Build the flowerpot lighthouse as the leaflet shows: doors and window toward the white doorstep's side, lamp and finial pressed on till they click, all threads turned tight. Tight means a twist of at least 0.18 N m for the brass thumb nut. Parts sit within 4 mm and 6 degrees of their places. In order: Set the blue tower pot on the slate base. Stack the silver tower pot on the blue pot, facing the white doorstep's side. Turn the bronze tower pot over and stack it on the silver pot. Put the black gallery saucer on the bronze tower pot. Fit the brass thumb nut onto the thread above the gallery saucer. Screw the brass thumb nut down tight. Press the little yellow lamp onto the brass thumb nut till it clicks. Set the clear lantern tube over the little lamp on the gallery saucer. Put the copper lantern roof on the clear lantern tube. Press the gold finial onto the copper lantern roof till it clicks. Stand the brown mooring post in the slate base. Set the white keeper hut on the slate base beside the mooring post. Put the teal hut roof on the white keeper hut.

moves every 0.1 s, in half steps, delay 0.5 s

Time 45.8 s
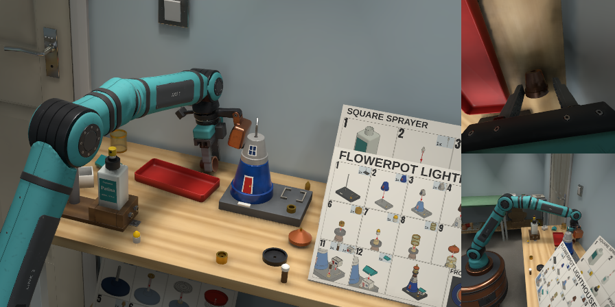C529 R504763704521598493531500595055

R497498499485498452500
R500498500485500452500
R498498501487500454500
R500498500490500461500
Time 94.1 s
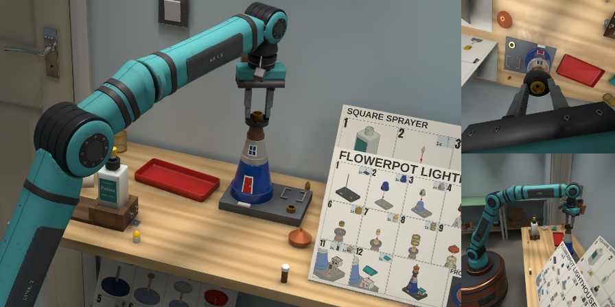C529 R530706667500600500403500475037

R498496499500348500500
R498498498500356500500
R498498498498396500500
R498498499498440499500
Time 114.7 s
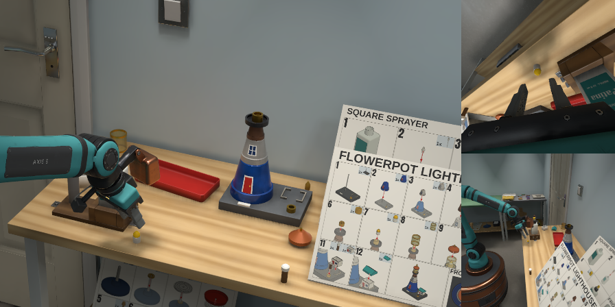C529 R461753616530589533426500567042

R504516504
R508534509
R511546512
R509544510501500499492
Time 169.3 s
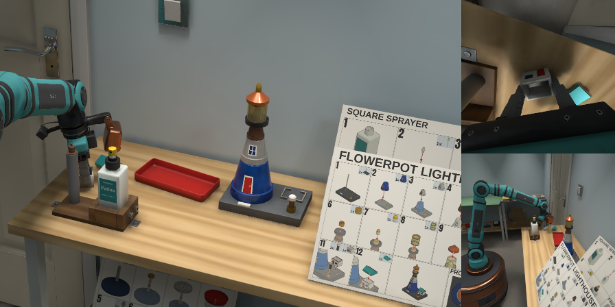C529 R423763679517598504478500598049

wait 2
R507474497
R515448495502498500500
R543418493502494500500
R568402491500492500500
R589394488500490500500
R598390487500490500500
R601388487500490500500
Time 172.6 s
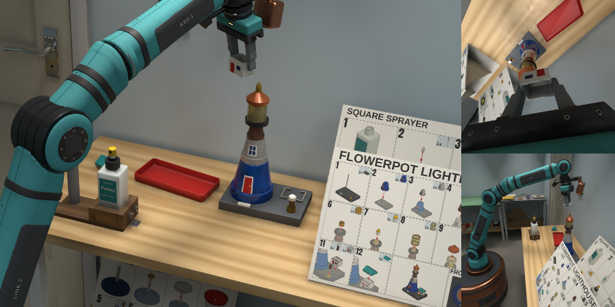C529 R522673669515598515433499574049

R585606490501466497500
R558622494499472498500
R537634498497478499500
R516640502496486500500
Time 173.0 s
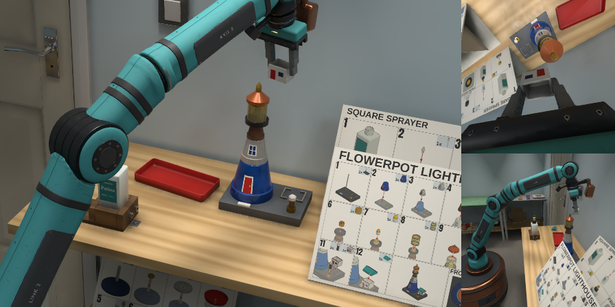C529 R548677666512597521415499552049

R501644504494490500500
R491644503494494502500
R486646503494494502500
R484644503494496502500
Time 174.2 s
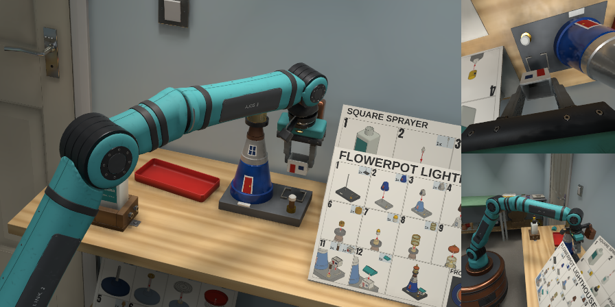C529 R558741666505598517405500531049

hold
hold
hold
hold
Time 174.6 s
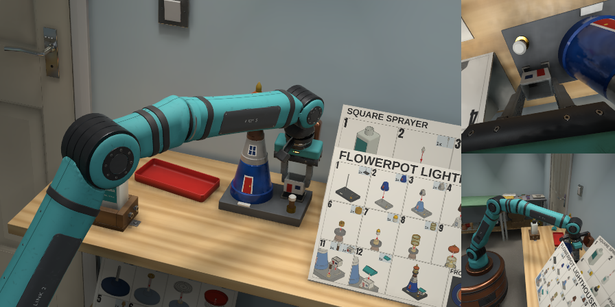C529 R558751666505598517405500530049

hold
R496496501
R494496502
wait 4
R497500499505500503500
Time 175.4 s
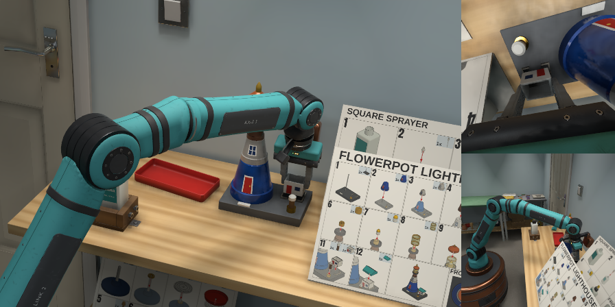C529 R557752666505598517405500530049

R497502499512500505500
R499504498514500506500
R499502498514500506500
R499504498
R497506499
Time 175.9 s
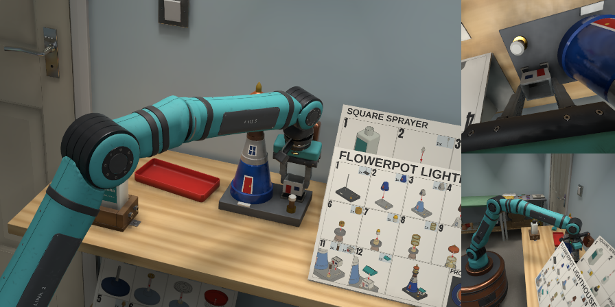C529 R557752667505598517405499530049

R499506496
R500504494
R500502494495500497500
R499502496489500493500
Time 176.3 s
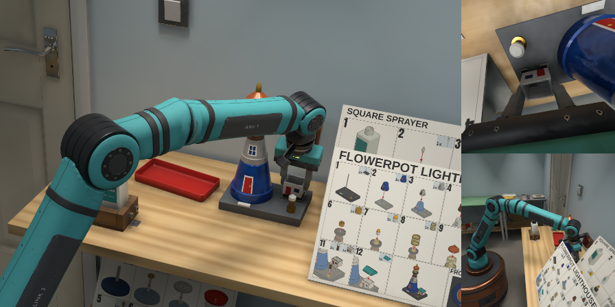C529 R557753667502597524405495530049

R497502499487500492500
R498504501487500492500
R496506501
R496508501
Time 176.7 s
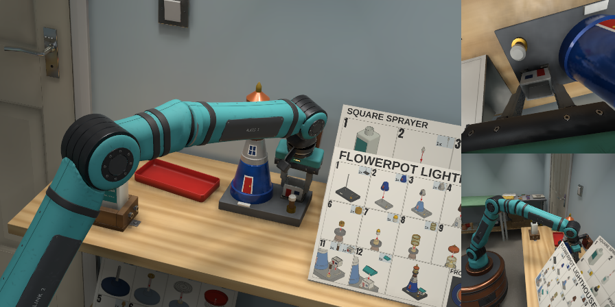C529 R557754666501597524405494530049

hold
hold
R496498501
hold
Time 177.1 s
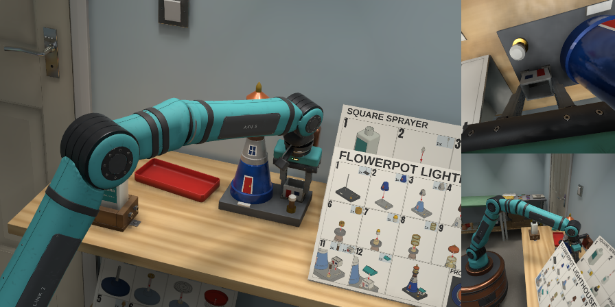C529 R557755666505598519405499530049

hold
R496498501500500500512
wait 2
R497496499
hold
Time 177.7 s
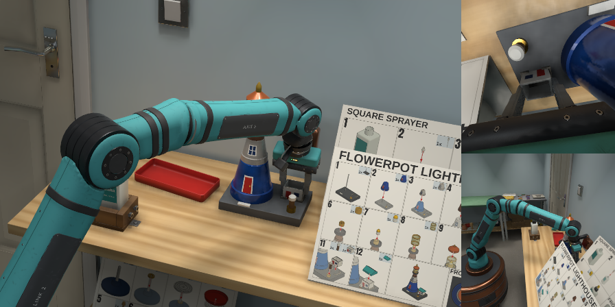C529 R557756666506598517405500530049

hold
R497474497
R496450495500500500519
R496422493
R497404490
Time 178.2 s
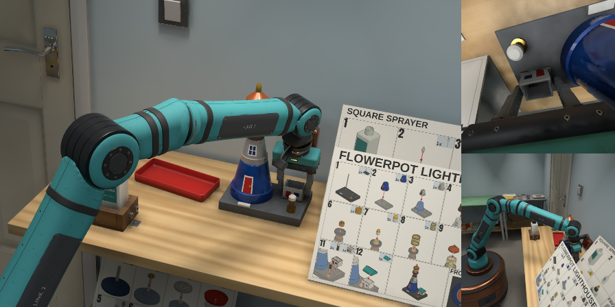C529 R557756666506598517405500530061

R499386492504500499500
R505372494506500498500
R508360498508502498500
R508354499508502498500
R508350499510502497500
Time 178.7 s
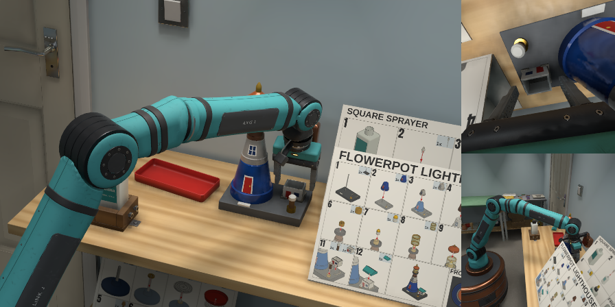C529 R557749666506598517405500530080

R506350500510502497500
R497350503510504497500
R484352509509506497500
R462360519509506497500
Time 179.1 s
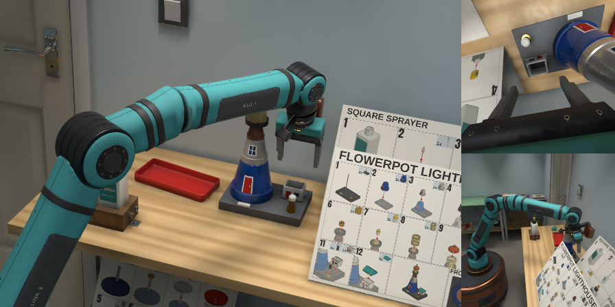C529 R558729665506598520405500531080

R438374530509506495500
R412398540507508495500
R391424550508510497500
R375454554506510498500
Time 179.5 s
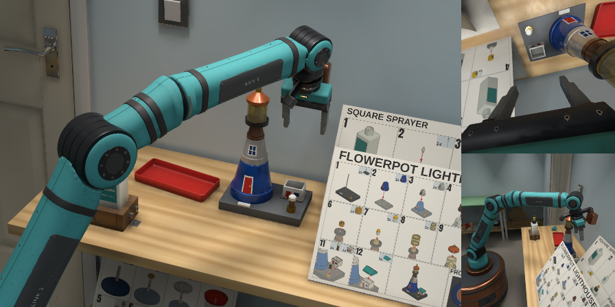C529 R559709665508597524405500532080

R366476557504510499500
R364496558504508498500
R361506557502508499500
R363512556502508499500
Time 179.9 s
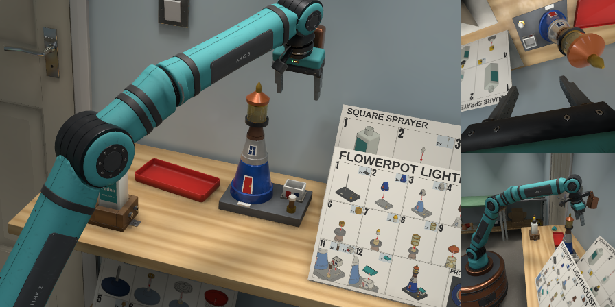C529 R549687670512595529407501536080

R363514556502510499500
R363518556502510499500
R363524553503510501500
R363530549503508501500
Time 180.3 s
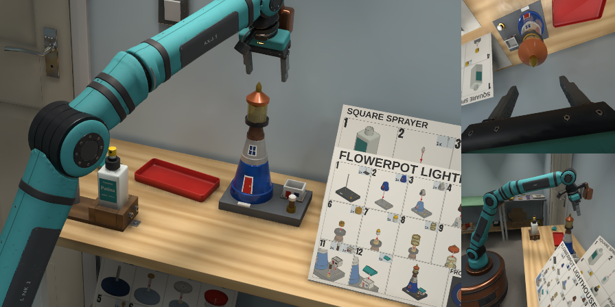C529 R532683678514594530409501540080

R366538545504508500500
R368548542504508498500
R371560535505508497500
R376572529505508497500
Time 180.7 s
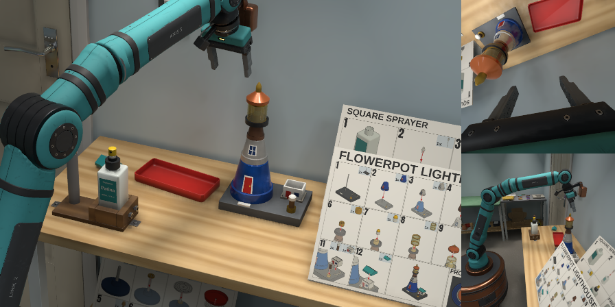C529 R508686689516594530411501546080

R380580521505508497500
R387590514507508496500
R394596507508508497500
R401604501508508497500
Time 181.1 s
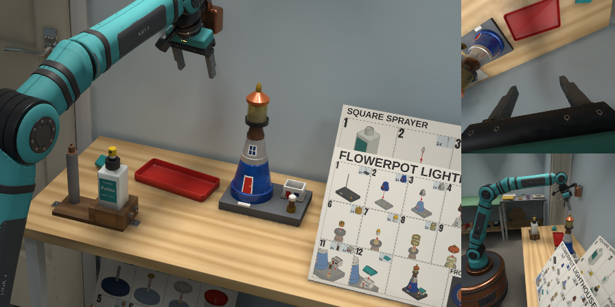C529 R489692695518594530413501549080

R408608498508508497500
R410614495507508496500
R412616492507506495500
R413614491508506494500
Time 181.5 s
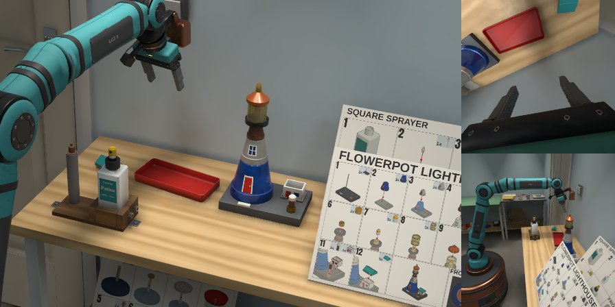C529 R470704700522592532416501554080

R414616490509506496500
R415614493509506496500
R421610491508506497500
R438594494506506498500
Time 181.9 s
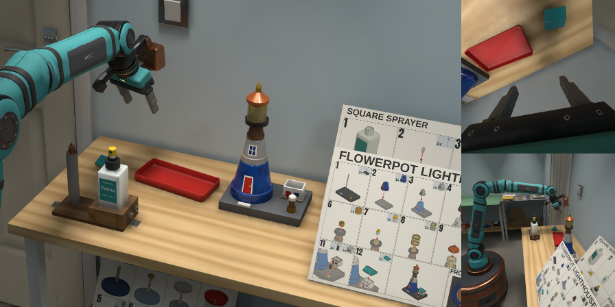C529 R453724700526590535419501558080

R458574497
R479544499
R489522499
hold
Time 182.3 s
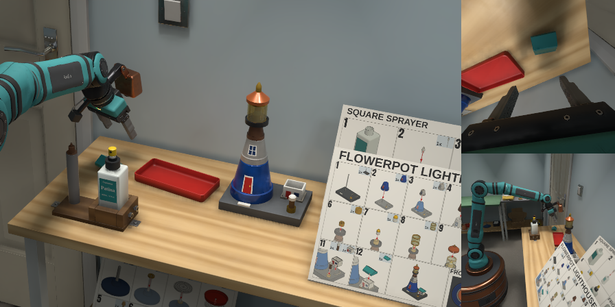C529 R441741699529588537420501560080

hold
hold
hold
hold
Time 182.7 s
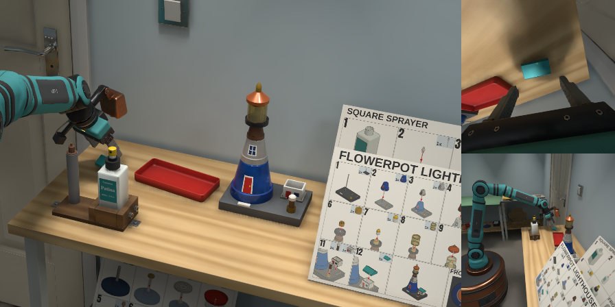C529 R433755699531587539422500563080

hold
R505498496
hold
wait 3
R505516503
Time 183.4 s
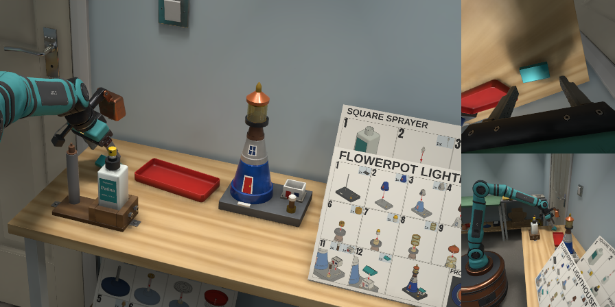C529 R433755699531587539422500563080

R510534510500502500500
R516546513
R513544513500502500492
R509530508502500499500
hold
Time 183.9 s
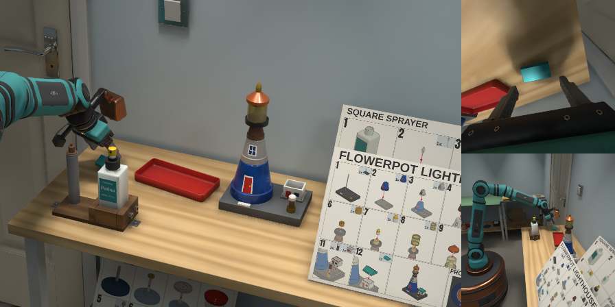C529 R433755699531587539422500563080

hold
hold
hold
R500498497500500500460
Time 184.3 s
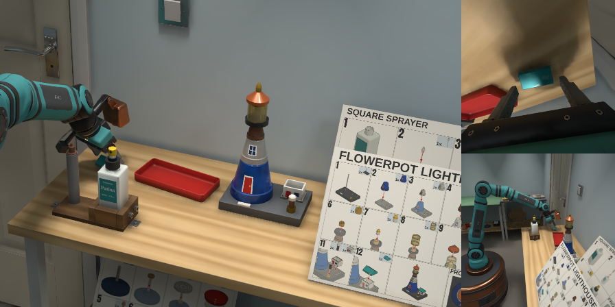C529 R435761701531587538423500563079

R500498497500500500460
R500498497500500500460
R500496497500500500490
R502496499500500500490
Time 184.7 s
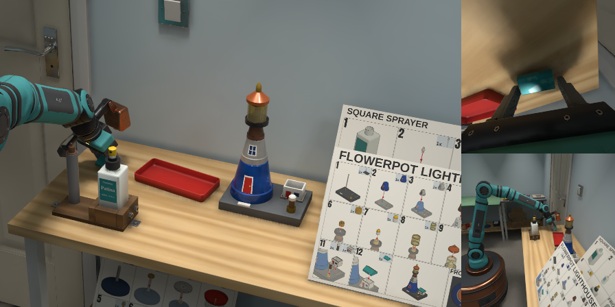C529 R435764702532586539422500563072

R502496499500500500490
hold
hold
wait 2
R505474496
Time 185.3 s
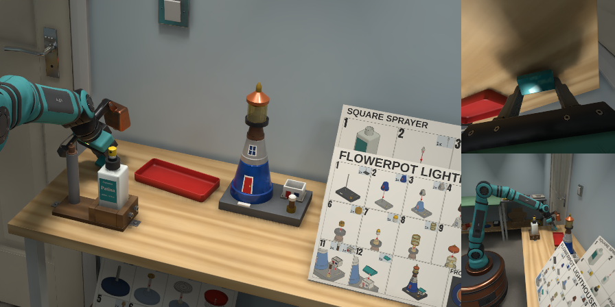C529 R435764702532587539422500563057

R515450493
R538420490500498500500
R561402484500496500500
R580392481500494500500
R588386479500494500500
R592386478502494499500
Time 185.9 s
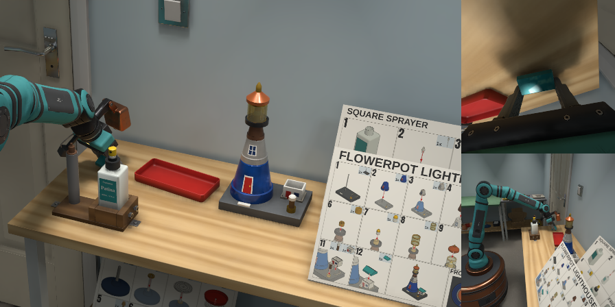C529 R436762702532587539422500563057

R593386479502494499500
R592386479
R592384479500494500500
R591384478500494500500
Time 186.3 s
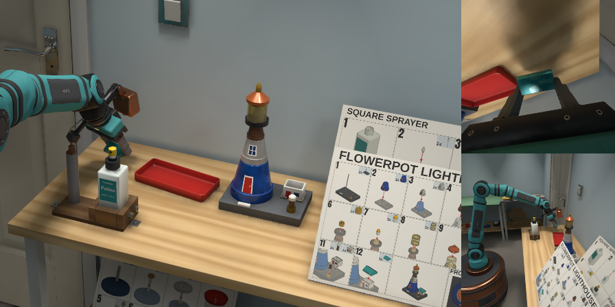C529 R445748700531587539421500561057

R591386479500494500500
R591386477502494499500
R592386478502494499500
R592386479
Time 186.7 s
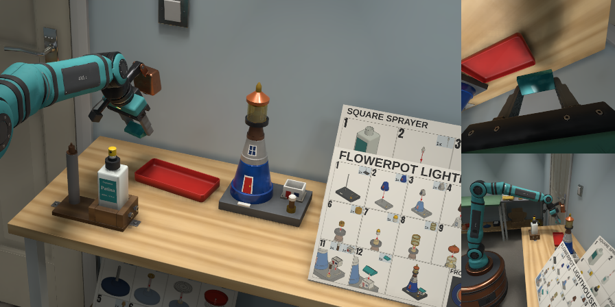C529 R460730697530586541419500559057

R594386478500494500500
R597392477
R601396475500494500500
R606404473
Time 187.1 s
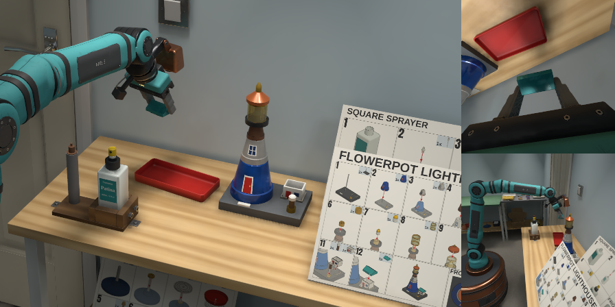C529 R474713694528587542417500556057

R610410469502494499500
R617420465501494497500
R623432463
R627442460499496498500
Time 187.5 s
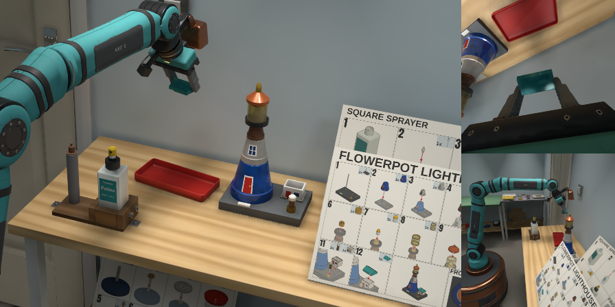C529 R487697691527587542416500554057

R631454459500496500500
R634466455500496500500
R635480454500496500500
R634498453500496500500
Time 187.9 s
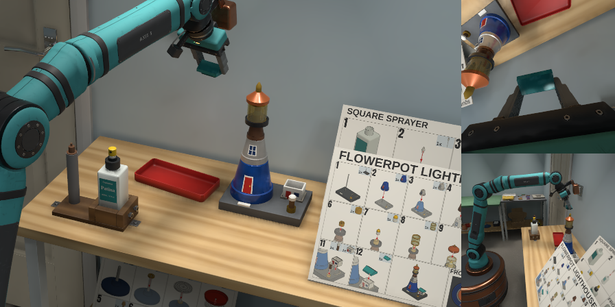C529 R507682686525586543414500550057

R630516454500494500500
R622544456499494498500
R608568461499492498500
R585594465499492498500
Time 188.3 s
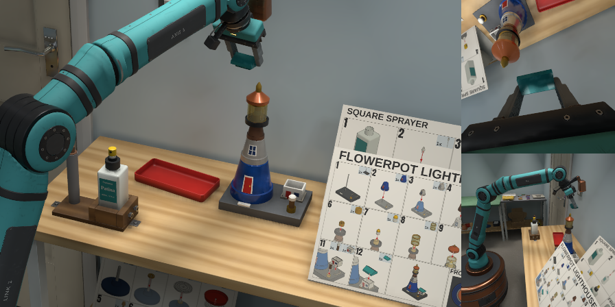C529 R525675681524587544413500549057

R564614472500490500500
R539628479500490500500
R522636485500490500500
R506640489500490500500
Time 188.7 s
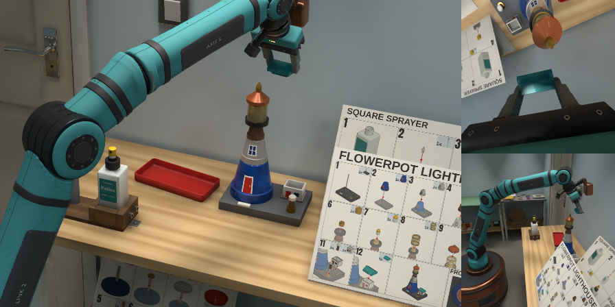C529 R546677674523587544411500546057

R497642493500490500500
R491642495500490500500
R490640496499490498500
R490638495499490498500
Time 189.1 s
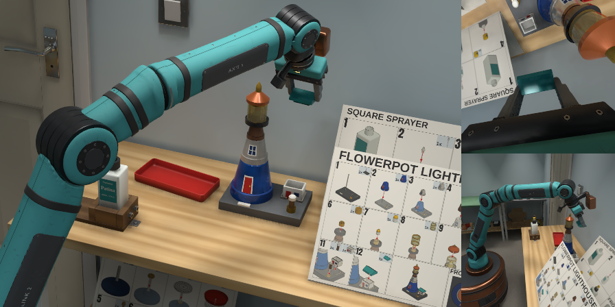C529 R558694669520587545409500541057

R490632495500490500500
R492612494
R494586496500496500500
R495552497
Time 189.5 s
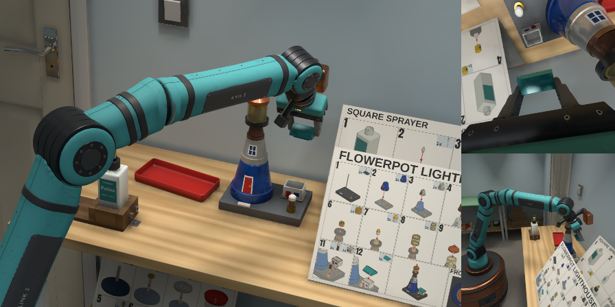C529 R559720668517587547407500536057

hold
hold
hold
hold
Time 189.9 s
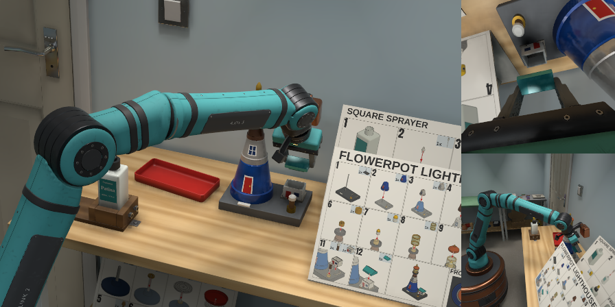C529 R558740667515587547405500531057

hold
hold
hold
R496496499
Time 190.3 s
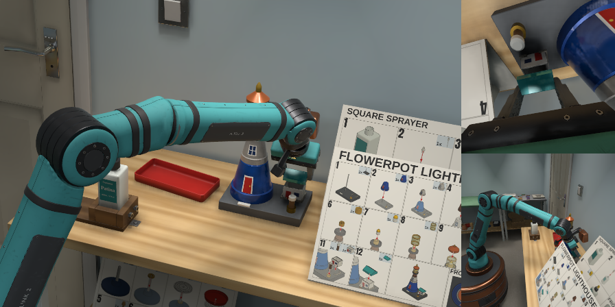C529 R558745667515587547405500531057

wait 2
R496500501508498504500
R496502501514498506500
R496504501517498507500
R496504499517500507500
R496506499
R497506499
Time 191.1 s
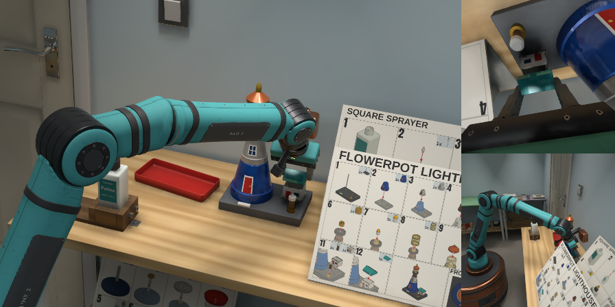C529 R558745667515586548405500530057

R499504496
R500502494
R500502494494500495500
R499502496487500493500
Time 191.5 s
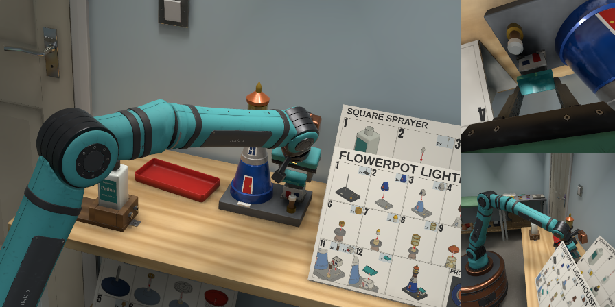C529 R557747667512583555405494530057

R498504501482500491500
R497506503482500491500
R497506503
R497506503
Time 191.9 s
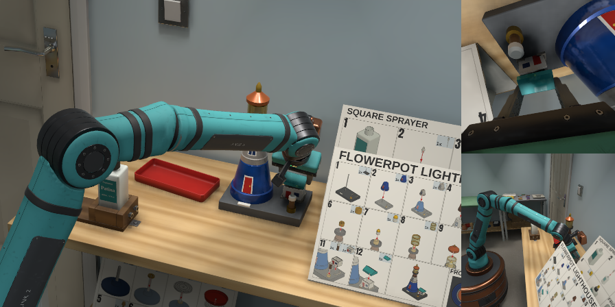C529 R558748667511582556405493530057

R496504501
hold
hold
hold
